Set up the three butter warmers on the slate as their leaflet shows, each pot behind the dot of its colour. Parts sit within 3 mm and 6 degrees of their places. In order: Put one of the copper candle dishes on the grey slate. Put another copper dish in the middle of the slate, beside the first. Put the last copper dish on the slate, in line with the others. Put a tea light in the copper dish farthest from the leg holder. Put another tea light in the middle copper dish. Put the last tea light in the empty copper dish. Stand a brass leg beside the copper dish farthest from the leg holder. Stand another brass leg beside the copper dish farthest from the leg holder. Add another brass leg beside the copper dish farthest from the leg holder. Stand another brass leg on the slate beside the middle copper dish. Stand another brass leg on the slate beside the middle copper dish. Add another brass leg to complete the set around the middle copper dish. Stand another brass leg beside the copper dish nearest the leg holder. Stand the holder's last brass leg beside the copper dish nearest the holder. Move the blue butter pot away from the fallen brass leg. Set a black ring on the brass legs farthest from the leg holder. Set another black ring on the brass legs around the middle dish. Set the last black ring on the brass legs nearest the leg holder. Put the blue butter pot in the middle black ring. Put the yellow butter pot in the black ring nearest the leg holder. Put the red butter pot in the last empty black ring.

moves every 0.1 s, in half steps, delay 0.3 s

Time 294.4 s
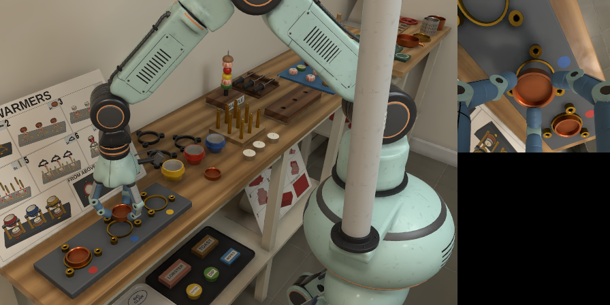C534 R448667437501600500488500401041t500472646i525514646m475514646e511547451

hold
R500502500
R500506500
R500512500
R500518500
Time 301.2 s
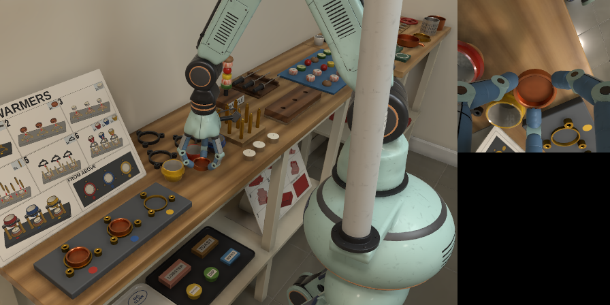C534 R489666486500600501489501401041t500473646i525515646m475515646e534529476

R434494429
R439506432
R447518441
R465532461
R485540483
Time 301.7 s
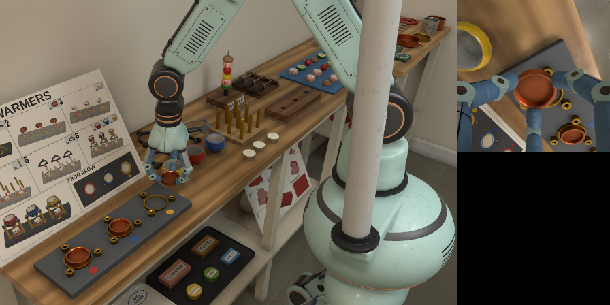C534 R471664466500600501489501401041t500473646i525515646m475515646e526533466

R497528497
R500510500
hold
hold
R502506501
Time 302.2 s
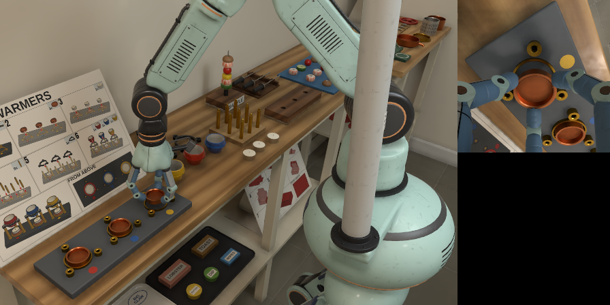C534 R464671459500600500489500401041t500473646i525515646m475515646e517540462

R500514503
R500518503
R502518501
R500512500
R500504500
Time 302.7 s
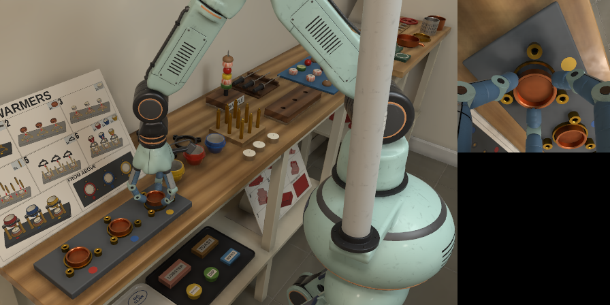C534 R464673460500600500489500401041t500473646i525515646m475515646e516541463

R500502500
hold
Rt500508497i489494496m511495496
Rt500503499i496498499m504498499
Rt500499500i501501500m499500500
Rt500497500i503502500m497501500
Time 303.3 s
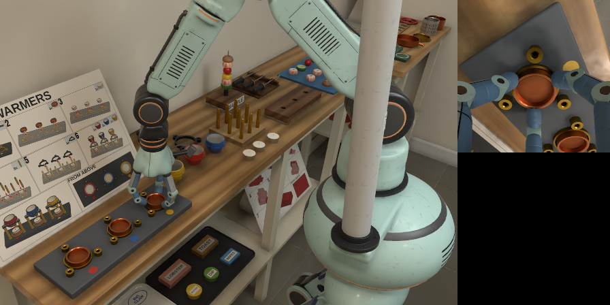C534 R465675460500600500489500401041t500473646i525515646m475515646e515542463

Rt500496500i505503500m496502500
Rt500492500i508504501m494504500
Ri505503500m496503500
Rt500496500i502501500
R500496500
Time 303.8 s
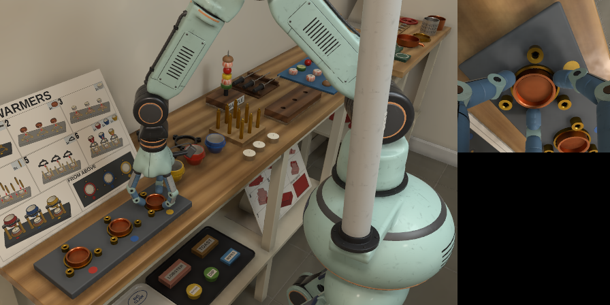C534 R465675460500600500489500401050t500468647i529517646m471516646e515542463

R502480501
R506462508
R526456529
R545460552500502500500
R560476569
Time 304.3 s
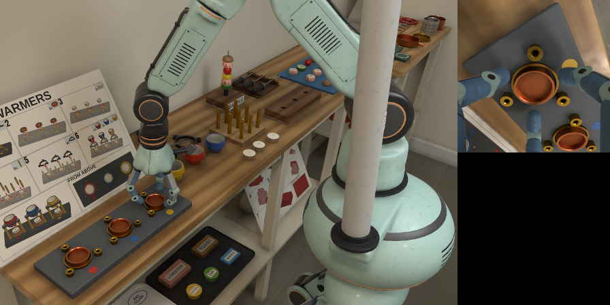C534 R465672460500600500489500401058t500463647i532519646m468519646e516541463

R566488574498502499500
R569494577500504497500
R566494577
R567494576501502498500
R567494576500502500500
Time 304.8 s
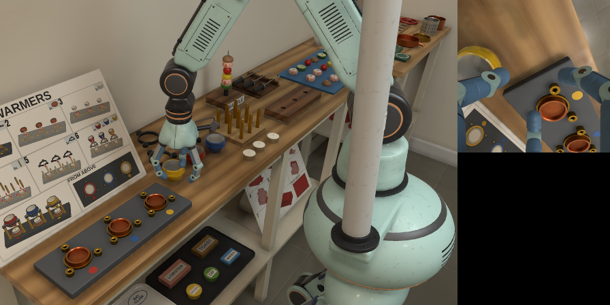C534 R479665476499600499487499401058t500463647i532518646m468519646e528532469

R569494577
R568494578503502500500
R566496577503504500500
R566496577
R569494577501502498500
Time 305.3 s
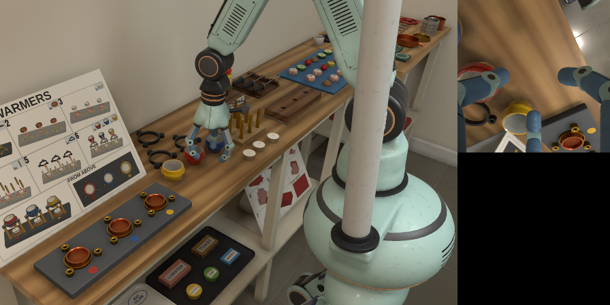C534 R499663496499600499485499401058t500463647i532518646m468519646e539527478

R569494577501502498500
R568494578501502498500
R566498577501502498500
R563506575501504498500
R557518567
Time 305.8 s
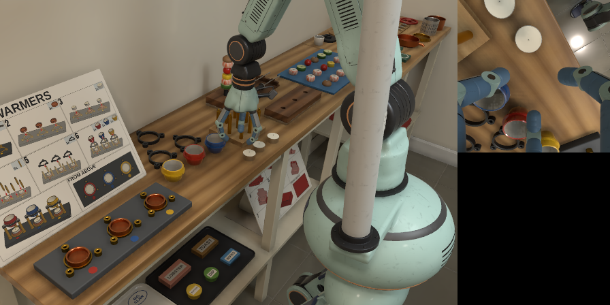C534 R518662517499600500483499402058t500463647i532518646m468519646e548525485

R537534543
R516544518
R503530505
hold
hold
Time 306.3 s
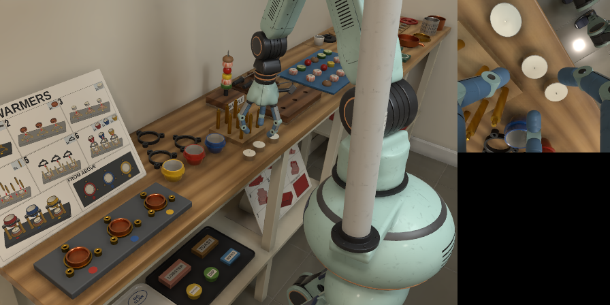C534 R532667532499600499481499402058t500463647i532518646m468519646e552527495

hold
R503520497500512500500
R505540494500520500500t500504499i495497499m504497499
R505546497500514500500t500503500i498499500m502498500
R501540498t500504499i496498499m505497499
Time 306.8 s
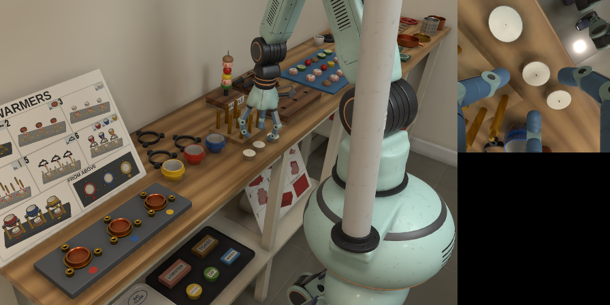C534 R532670532500600500480500402058t500463647i532518646m468519646e550529498

R501524498t500499501i501500501m500501501
Rt500499501i501500501m500501501
Rm499501501
R500500500
Rt500506500i495498500m504497500
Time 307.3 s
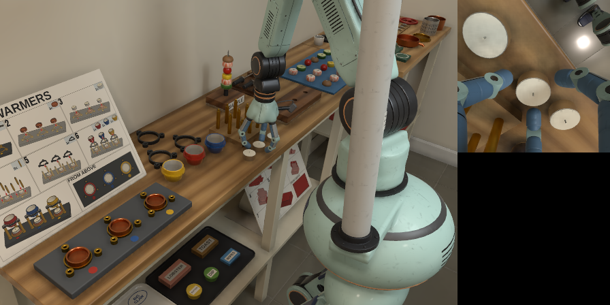C534 R533679532500600500472500404052t500466647i530517646m471517646e546535505

hold
Rt500506500i495498500m505497500
Rt500506500i495497500m505497500
Rt500506500i495497500m505497500
Rt500506500i495497500m505497500
Ri495497500m502499500
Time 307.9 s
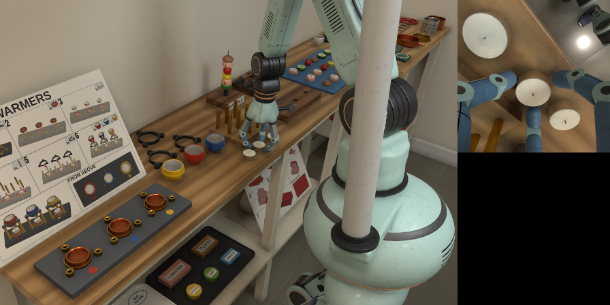C534 R533679532500600500472500404043t500471647i526515647m474515647e546535505

Rt500505498i495497498m505497498
Rt500509496i490494495m511494495
Rt500512494i485491492m515491492
R500496500
R497472497i486492493
R490448490m514492494
R472438467500498500500
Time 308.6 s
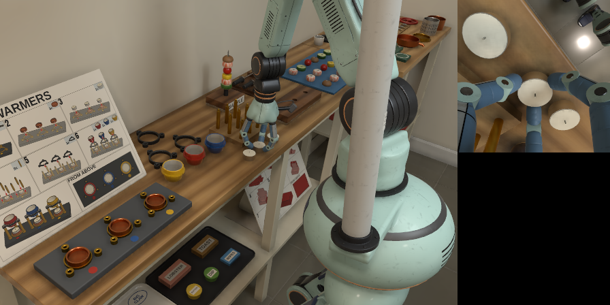C534 R533679532500600500472500404032t500477647i521513647m478513647e546535505

R453444444500496500500
R438464427500496500500
R432486419498496499500
R427496415498496499500
R427498412
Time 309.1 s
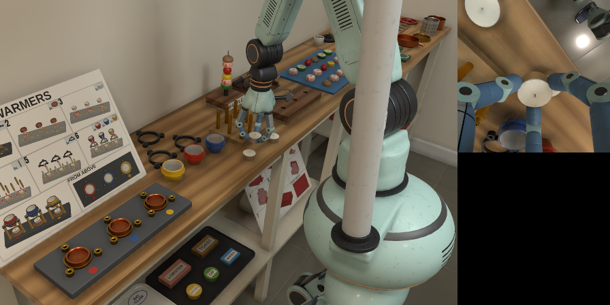C534 R527667525500600501473500404032t500477646i521513646m478512646e550527493

R427498412499496502500
R429498414
R429498414499496502500
R429498414
R429500414497496500500
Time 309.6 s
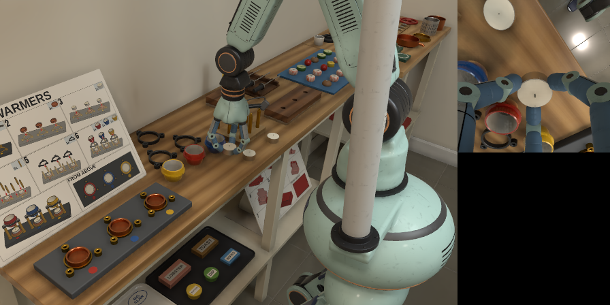C534 R507665502500600501476501403032t500477646i521513646m478512646e543526481

R427500412
R429498414497496500500
R429498414
R429498414499498502500
R427498412499496502500
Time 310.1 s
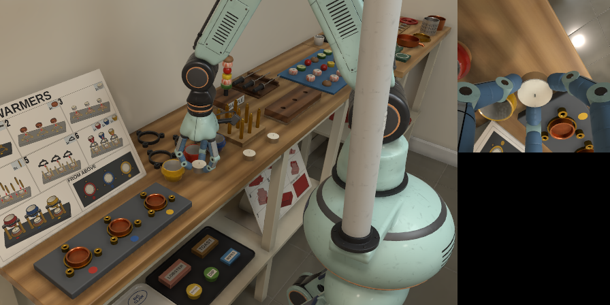C534 R488664479500600501479501402032t500477646i521513646m478512646e534528472

R427498415
R429498416499496502500
R429498414499496502500
R430498415499496502500
R430498415
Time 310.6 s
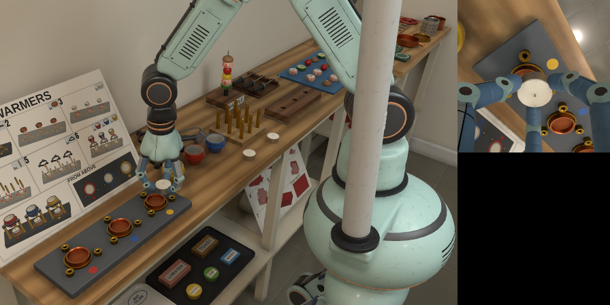C534 R468663456500600501482501402032t500477646i521513646m478512646e523534461

R429498414497496500500
R429498414i487491494m515493494
R430500418499496502500
R432506419
R438516424499496502500
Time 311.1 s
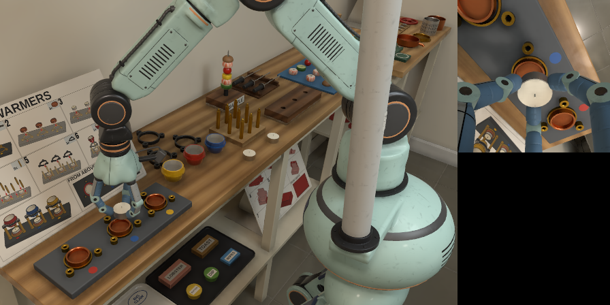C534 R448662433501600500486501401032t500477646i521513646m478512646e513545449

R459534449
R482548478
R494532495
Rt500510496i486493494m514492494
R500500500
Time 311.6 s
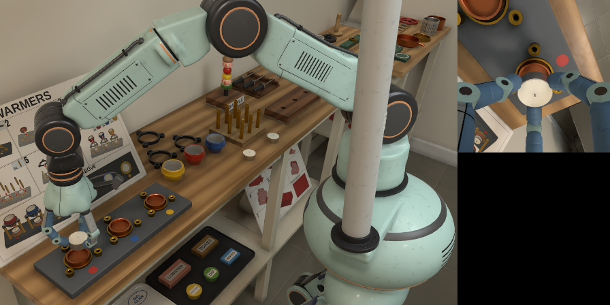C534 R431666413501600500489500401032t500477646i522512646m479513646e503562438

hold
R500502500
R499506504
R498512506
R499516504
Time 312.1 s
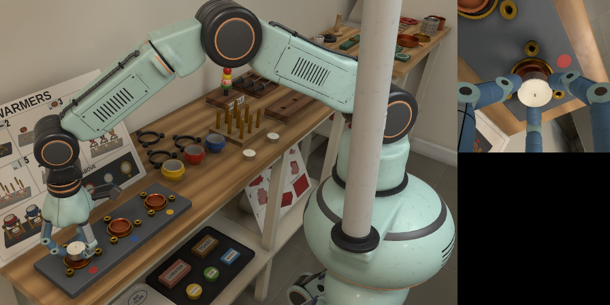C534 R430670413500600500489500401032t500477646i521513646m479513646e501564437

R502518501
R502512501
hold
hold
Rt500505498i493496497m507496497
